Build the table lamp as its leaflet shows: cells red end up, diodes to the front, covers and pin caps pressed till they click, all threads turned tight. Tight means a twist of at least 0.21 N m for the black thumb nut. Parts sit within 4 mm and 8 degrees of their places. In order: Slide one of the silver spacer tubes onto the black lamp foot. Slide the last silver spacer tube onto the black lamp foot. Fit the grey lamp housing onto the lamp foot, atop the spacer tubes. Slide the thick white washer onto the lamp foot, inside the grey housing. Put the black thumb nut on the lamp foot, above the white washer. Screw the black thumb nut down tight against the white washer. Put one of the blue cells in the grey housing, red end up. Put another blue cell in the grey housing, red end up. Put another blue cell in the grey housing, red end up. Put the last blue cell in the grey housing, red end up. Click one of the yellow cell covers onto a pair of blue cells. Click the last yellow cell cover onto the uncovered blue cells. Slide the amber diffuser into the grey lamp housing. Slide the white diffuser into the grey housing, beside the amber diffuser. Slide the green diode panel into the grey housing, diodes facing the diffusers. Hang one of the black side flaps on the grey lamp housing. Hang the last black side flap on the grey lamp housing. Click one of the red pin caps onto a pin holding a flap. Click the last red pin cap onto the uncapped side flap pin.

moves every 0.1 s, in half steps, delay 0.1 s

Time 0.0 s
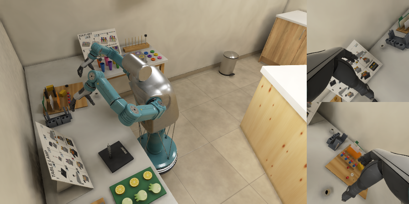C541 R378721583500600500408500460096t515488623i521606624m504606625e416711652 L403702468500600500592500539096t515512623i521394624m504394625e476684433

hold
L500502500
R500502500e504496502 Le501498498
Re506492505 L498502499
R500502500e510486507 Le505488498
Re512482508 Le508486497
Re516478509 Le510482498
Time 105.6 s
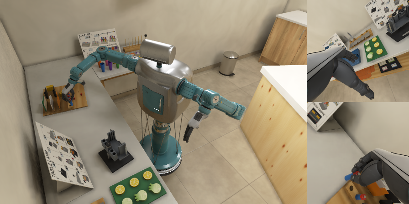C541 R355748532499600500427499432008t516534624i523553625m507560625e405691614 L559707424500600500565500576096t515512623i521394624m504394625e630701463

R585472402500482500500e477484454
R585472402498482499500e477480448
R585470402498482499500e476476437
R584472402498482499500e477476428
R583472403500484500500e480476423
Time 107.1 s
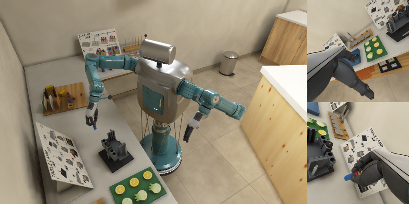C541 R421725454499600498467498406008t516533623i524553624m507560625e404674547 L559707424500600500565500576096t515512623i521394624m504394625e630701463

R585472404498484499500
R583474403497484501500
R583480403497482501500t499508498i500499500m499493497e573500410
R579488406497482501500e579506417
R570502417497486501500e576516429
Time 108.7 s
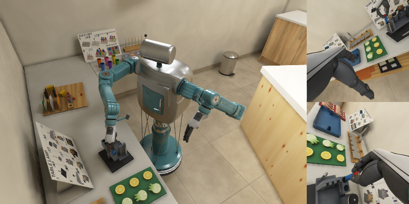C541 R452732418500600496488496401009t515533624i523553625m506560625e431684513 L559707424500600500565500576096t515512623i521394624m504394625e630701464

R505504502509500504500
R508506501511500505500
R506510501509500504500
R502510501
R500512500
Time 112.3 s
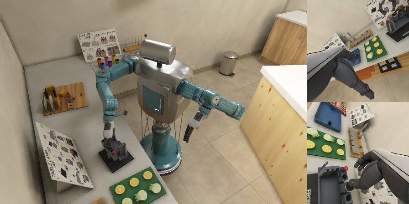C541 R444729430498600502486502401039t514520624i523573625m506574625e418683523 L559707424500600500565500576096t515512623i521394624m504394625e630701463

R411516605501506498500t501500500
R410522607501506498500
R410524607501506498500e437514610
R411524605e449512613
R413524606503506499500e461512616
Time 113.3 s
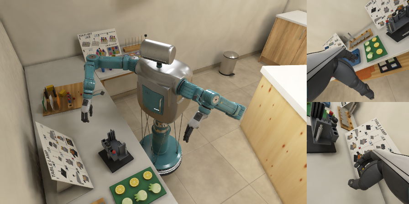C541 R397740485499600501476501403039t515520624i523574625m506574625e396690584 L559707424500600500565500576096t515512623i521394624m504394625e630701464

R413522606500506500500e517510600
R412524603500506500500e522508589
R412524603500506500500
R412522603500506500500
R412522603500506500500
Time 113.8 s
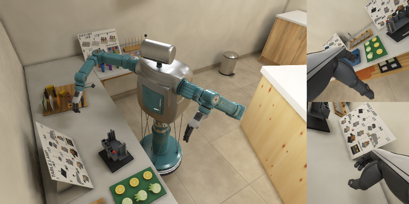C541 R375746513499600500471500404039t515520624i523574625m506574625e402692607 L559707424500600500565500576096t515512623i521394624m504394625e630701464

R412524603500506500500
R414524604500506500500
R416522600500504500500
R421520592500504500500
R430518583500504500500
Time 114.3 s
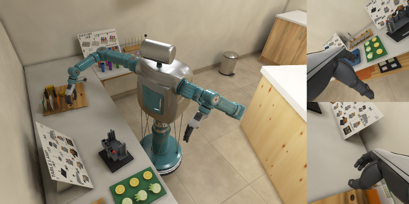C541 R352752541500600500466500406039t515520624i523574625m506574625e407693615 L559707425500600500565500576096t515512623i521394624m504394625e630701464

R447514564502504501500
R461510548
R467510540502502501500
R468508536500502500500
R480506524
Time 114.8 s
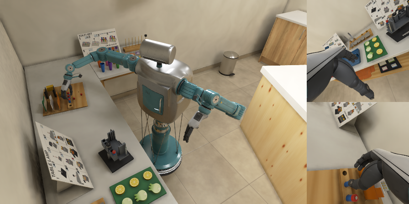C541 R340755556500600500463500407039t515520624i523574625m506574625e406694614 L559707424500600500565500576096t515512623i521394624m504394625e630701464

hold
R500500500
hold
hold
R498510499t500505500i500496500m500496500
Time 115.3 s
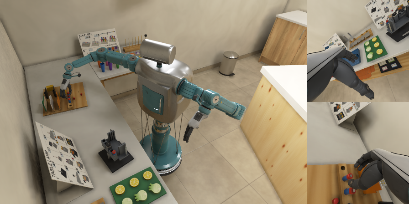C541 R338756558500600500463500407039t515520624i523574625m506574625e406694614 L559707424500600500565500576096t515512623i521394624m504394625e630701464

R496520498
R497526497m500496500
R498528499t500504500i500497500m500496500
R500526500t500503500i500497500m500496500
R500522500t500503500i500497500m500496500
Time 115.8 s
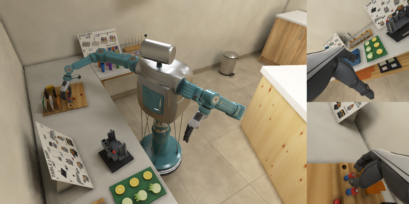C541 R337761558500600500463500407028t515525624i523569625m506569625e405696612 L559707424500600500565500576096t515512623i521394624m504394625e630701464

R500518500t500504500i500497500m500496500
R500512500i500497500m500496500
Rt500504500i501497500m500496500
Rt500504500i500497500m500496500
Ri500497500m500496500
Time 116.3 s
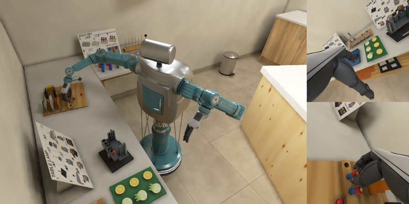C541 R337764558500600500463500407018t516530624i524564625m506563625e404696612 L559707424500600500565500576096t515512623i521394624m504394625e630701464

Rt499504500i500497500m500496500
Rt499504500i500497500m500496500
Rt499499500i500497500m501500500
Ri500496501m500501500
hold
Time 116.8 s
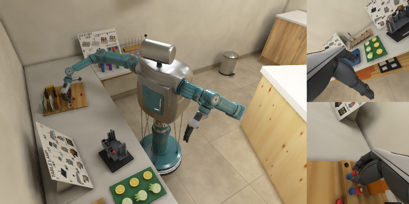C541 R337764558500600500463500407014t515531625i524560625m507560626e405696612 L559707424500600500565500576096t515512623i521394624m504394625e630701464

Ri500495500
Rt500503499i500498499m500499499
Rt501508499i499497499m500497499
Ri499499499
Ri499498499
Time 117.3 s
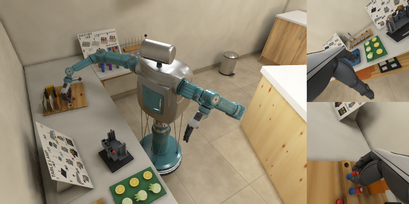C541 R337764558500600500463500407011t515532625i524558626m506560625e405696612 L559707424500600500565500576096t515512623i521394624m504394625e630701464

Rt501506498i499496499m500497499
R500498500t501507497i499495498m500496498
R500486500
R501470498t501507498
R507452490m500497499
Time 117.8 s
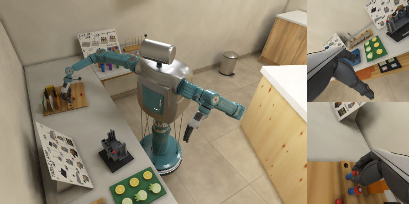C541 R338762558500600500463500407011t515533624i523558625m506559625e405696612 L559707424500600500565500576096t515512623i521394624m504394625e630701464

R518442480500498500500
R539444456500496500500
R561454429500494500500
R576462409500494500500t501508498
R583468399498494499500t501509498m500496499
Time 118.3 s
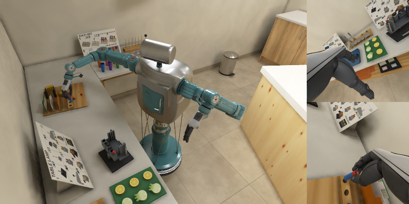C541 R349749543500600500466500406011t515533624i523558625m506559625e407693615 L559707424500600500565500576096t515512623i521394624m504394625e630701464

R585470398497492501500t501510497m500496498
R585470398497492501500i499495498m500495498
R586472396498494499500
R586472396499494497500e476498450
R588472397498492499500e475492443
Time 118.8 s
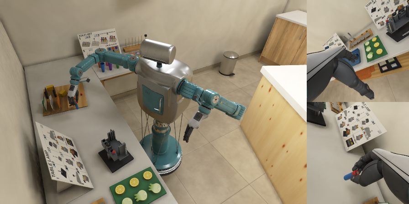C541 R374740513499600499473499404010t515533624i523558625m507559625e402693607 L559707424500600500565500576096t515512623i521394624m504394625e630701464

R587472399498492499500
R587472399498492499500
R586472396498494499500
R586472396498494499500t501508498i500496499m499496498
R587472399498492499500t501507498i500497499e492486396
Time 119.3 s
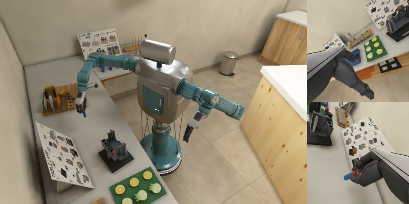C541 R395733488500600498479498402010t515533624i524558625m507559625e396691585 L559706424500600500565500576096t515512623i521394624m504394625e629701463

R585470398497492501500e500482393
R585470398497494501500m500497499e508482390
R587474399500494500500e518486383
R584474400498492499500e527482387
R580476404497492501500
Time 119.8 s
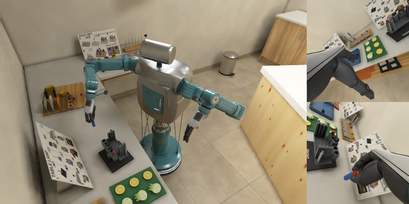C541 R419725458500600497486497401010t515533624i524558625m506559625e399687555 L559707424500600500565500576096t515512623i521394624m504394625e630701463

R574478413497494501500i499496499m500496498
R564490426498496499500t501509498i499495499m500495498
R550504442498496499500
R530524463
R514538484t500507498i499497499m500497498
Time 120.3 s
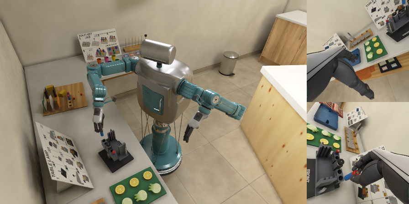C541 R432725442500600497489497401010t515533624i524558626m506559625e408686536 L559707424500600500565500576096t515512623i521394624m504394625e630701463

R504540495
R500532500e499508502
R500516500e499500502
R500504500
hold
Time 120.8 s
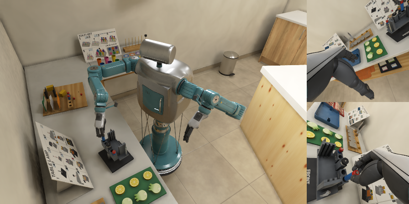C541 R433732442500600496489496401011t515533624i524558626m507559624e408689535 L559707424500600500565500576096t515512623i521394624m504394625e630701464

hold
hold
R499500502502500501500
R497504501505500498500
R498508499
R501510498
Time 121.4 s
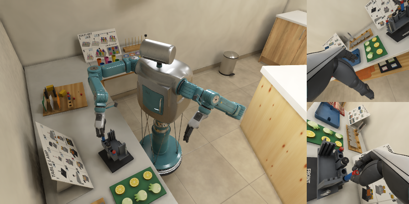C541 R432733442501600498489498401011t515533624i524558626m507559624e408689535 L559707424500600500565500576096t515512623i521394624m504394625e630701464

R500512500
R500512500
R500512500
R500512500
R500512500
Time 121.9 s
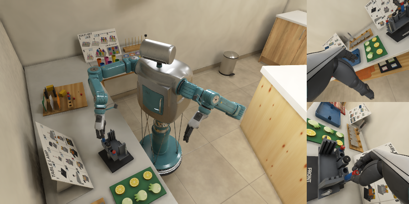C541 R433736442501600499489499401011t515533624i524558626m507559624e408691535 L559707424500600500565500576096t515512623i521394624m504394625e630701464

R500510500
R500510500501500498500
R500512500
R500512500
R500512500
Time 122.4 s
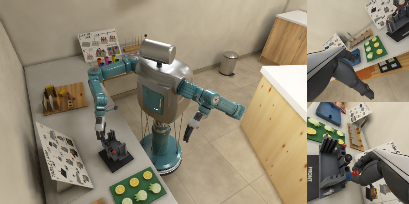C541 R432739442502600499489499401011t515533624i524558626m507559624e408693535 L559707424500600500565500576096t515512623i521394624m504394625e630701464

R500512500
R500512500
R500510500
R500510500
R499512502
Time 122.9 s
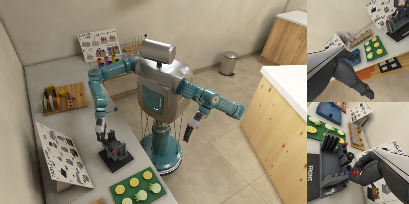C541 R433742442502600499489499401011t515533624i524558626m507559624e408694535 L559707424500600500565500576096t515512623i521394624m504394625e630701464

R499512502
R500508500
hold
hold
hold
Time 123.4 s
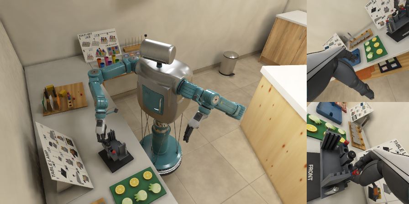C541 R432744442502600499489499401011t515533624i524558626m507559624e408695535 L559707424500600500565500576096t515512623i521394624m504394625e630701464

R500498500t501503499i500498499m500498499
Rt500499500i500499500m500499500
R500496500i500501500m500501500
R500494500t500499500i500502500m500502500
R500482500t500498500i500503500m500503500
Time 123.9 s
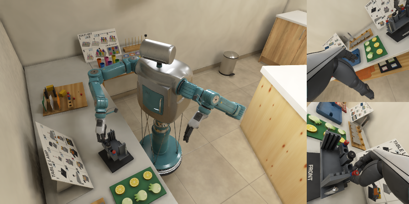C541 R432743442502600499489499401014t515531624i524559626m507561625e408695535 L559707424500600500565500576096t515512623i521394624m504394625e630701464

R499470502t500497500i500503500m500503500
R493460510t500492500i500510500m500509500
R485456519t500489500i500513500m500512501
R466468542500502500500t500491500e474478543
R446488566500504500500
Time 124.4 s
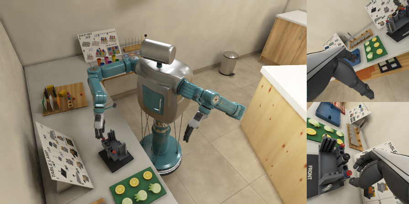C541 R429734446501600499489499401036t515521624i524572626m507573625e405690540 L559707424500600500565500576096t515512623i521394624m504394625e630701464

R431504585500506500500
R422514596502506501500
R417518601502506501500
R417518603502506501500e477504615
R418520604503508499500e487502612
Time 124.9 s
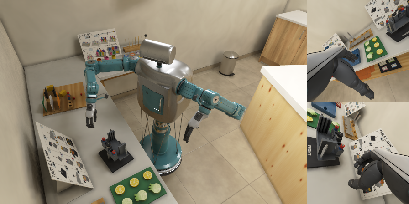C541 R409737472501600498483499401040t515519624i524574626m507574626e396692568 L559707424500600500565500576096t515512623i521394624m504394625e630701463

R419520602501508498500e497504610
R417522601500506500500
R417520603502506501500
R418520604502506501500
R417520601502506501500
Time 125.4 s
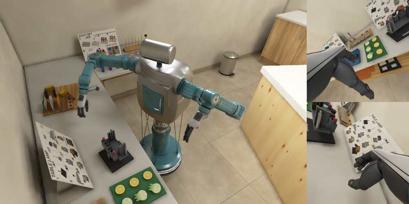C541 R387742499501600499477499403040t515519624i524574626m507574626e398694596 L559707424500600500565500576096t515512623i521394624m504394625e630701464

R417520601503506499500
R417518601500506500500
R419520602500508500500
R418520604502508501500
R417520603502506501500
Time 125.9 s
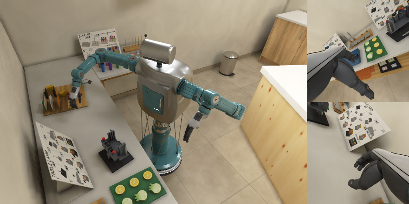C541 R363748530501600499471499404040t515519624i524574626m507574626e405693613 L559707424500600500565500576096t515512623i521394624m504394625e630701464

R417520601502506501500
R419520602502506501500
R421518598502506501500
R427516590502506501500
R436516579502504501500
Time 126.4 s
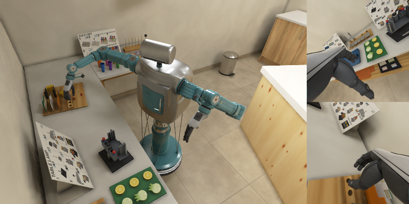C541 R345753553501600500466500406040t515519624i524574626m507574626e408693617 L559707424500600500565500576096t515512623i521394624m504394625e630701464

R451512561499504502500
R463510547
R469508539502504501500
R472508533
R481504522
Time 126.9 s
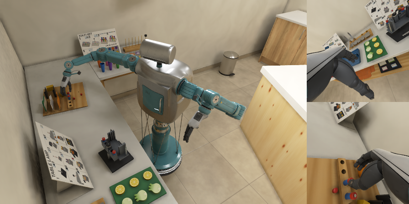C541 R334755567500600500463500407040t515519624i524574626m507574626e406695614 L559707424500600500565500576096t515512623i521394624m504394625e630701464

hold
hold
hold
R499510497t500506500i499494500m500494500
R499522497
